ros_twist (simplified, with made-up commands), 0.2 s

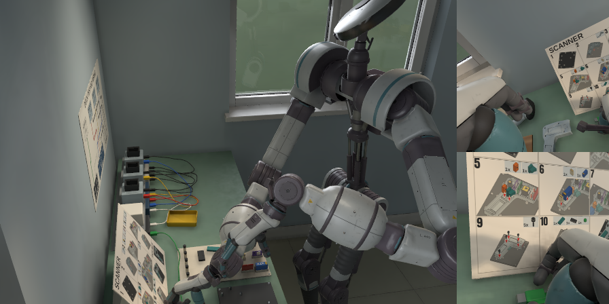R 747 113 721, 31 27 -91, 70 -71 2, 14, tips 24 34 133, 26 82 135, 9 54 92. L 604 273 1053, 0 0 -100, -100 0 0, 119, tips 21 14 152, 30 -130 154, 6 -130 154. Base. Camera 1069 1058 1911, -40 -78 -49, -89 46 1

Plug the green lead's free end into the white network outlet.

right_twist: {linear: {x: 0.000, y: 0.000, z: -0.002}, angular: {x: 0.00, y: 0.00, z: 0.00}}
right_gripper: {position: 0.007}
right_thumb: {thumb_x: 0.000, thumb_y: 0.010, thumb_z: 0.000}
right_index: {index_x: 0.000, index_y: -0.016, index_z: 0.000}
right_middle: {middle_x: 0.000, middle_y: 0.000, middle_z: 0.000}
left_twist: {linear: {x: 0.000, y: 0.000, z: 0.000}, angular: {x: 0.00, y: 0.00, z: 0.00}}
left_gripper: {position: 0.119}
left_thumb: {thumb_x: 0.000, thumb_y: 0.000, thumb_z: 0.000}
left_index: {index_x: 0.000, index_y: 0.000, index_z: 0.000}
left_middle: {middle_x: 0.000, middle_y: 0.000, middle_z: 0.000}
cmd_vel: {linear: {x: 0.000, y: 0.000}, angular: {z: 0.00}}
